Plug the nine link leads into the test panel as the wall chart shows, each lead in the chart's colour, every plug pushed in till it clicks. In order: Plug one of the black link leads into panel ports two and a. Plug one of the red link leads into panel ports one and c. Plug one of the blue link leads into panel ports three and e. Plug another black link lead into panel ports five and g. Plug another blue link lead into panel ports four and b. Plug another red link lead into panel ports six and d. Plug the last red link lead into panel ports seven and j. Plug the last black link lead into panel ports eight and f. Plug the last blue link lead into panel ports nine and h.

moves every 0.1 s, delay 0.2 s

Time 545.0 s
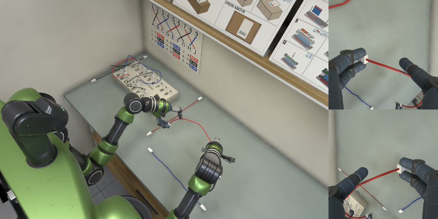C549 R554769419516587547473550418050t500467645i512534647m488534646e495780324 L513769464549586510585450517054t500534646i512464647m488464646e422780405

Rt500504499i500496499m500496499 Lt500485496i500513498m500513498
Rt500513496i500487498m500487498 Lt500475490i500522495m500522495
Rt500524490i500477494m500478494 Lt500467486i500528492m500528492
Rt500531486i500472492m500472492 Lt500510503i500498502m500498502
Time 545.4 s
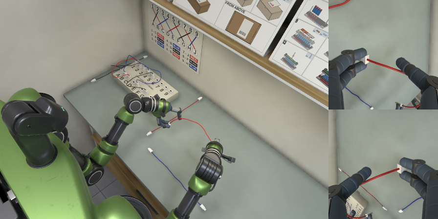C549 R555769419516587547473550418045t500472645i512534646m488534647e495780325 L513769464549586510585450517043t500528645i512467646m488467646e422780405

Rt500522491i500480494m500480494 Li500488505m500488505
Rt500479508i500512505m500512505 Lt500529510i500482506m500483506
Rt500471511i500518506m500518506 Lt500512503i500488502m500488502
Rt500467509i500519505m500519505 Lt500503501i500492501m500493501
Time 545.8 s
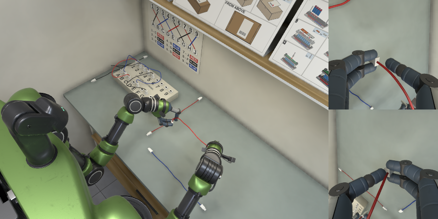C549 R555769419516587547473550418000t500497635i512513642m488513642e495779325 L513769464549586510585450517024t500519643i512478646m488478645e422780405

Rt500487503i500513503m500514503 Lt500498500i500496500
Rt500501500i500508501m500508501 Li500499500m500499500
Ri500503500m500504500 Li500501499m500501499
Ri500500499m500500499 Li500502499m500502499
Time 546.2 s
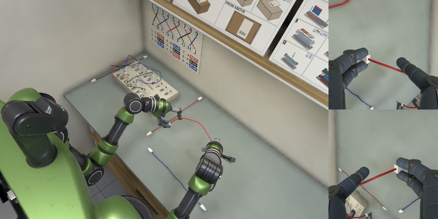C549 R555769419516587547473550418048t500466646i512531648m488531648e495779325 L513769464549586510585450517047t500530646i512466648m488467648e422780405

Ri500497499m500497499 Li500503499m500503499
Ri500495499m500496499 Li500503499m500503499
Ri500495500m500495500 Li500504499m500504499
Ri500494500m500495500
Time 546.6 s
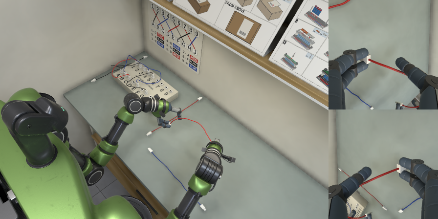C549 R555769419516587547473550418044t500472646i512534648m488534648e495779325 L513769464549586510585450517044t500529646i512468647m488468647e422780405

Rm500495499 Li500503500m500503500
Ri500496499m500496499 L500498500i500503500m500503500
Ri500497499m500497499
R499498499i500497499
